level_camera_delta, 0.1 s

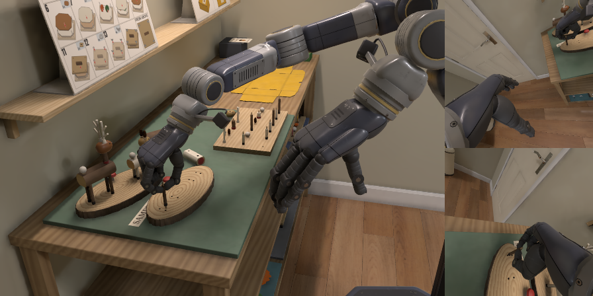R -142 490 767, -6 100 -5, -78 -8 -61, 0, tips 18 36 106, 19 53 108, 6 45 62, -10 43 56, -22 42 51. L 123 332 512, 0 100 0, 99 0 12, 96, tips 15 12 123, 21 -106 124, 4 -106 125, -13 -107 122, -28 -104 102. Base. Camera 565, -2 45 89, 100 3 0

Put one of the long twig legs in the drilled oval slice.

R501500501t500504499i501496498m500499501r500500500l501499501 L500500500500500500500 B500500500
